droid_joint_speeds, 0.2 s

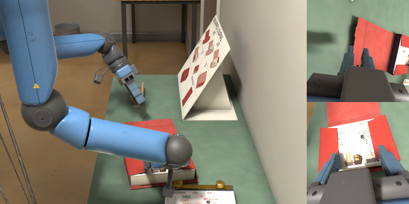R joints 28 -4 77 52 -81 -105, 425 -204 55, 35 69 -63, 90 -44 1, 88. L joints 3 14 70 36 -72 -30, 565 118 92, 24 -55 -80, -39 -81 44, 20. Torso joints 845. Base. Camera -284 -1153 792, 53 74 -42, 81 -58 -1

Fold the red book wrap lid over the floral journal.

[-0.01, 0.00, 0.00, 0.00, 0.01, 0.00, 0.06, -0.02, 0.17, -0.79, 0.04, 0.58, -0.40, 1.00, 0.000, 0.000, 0.000, 0.00]
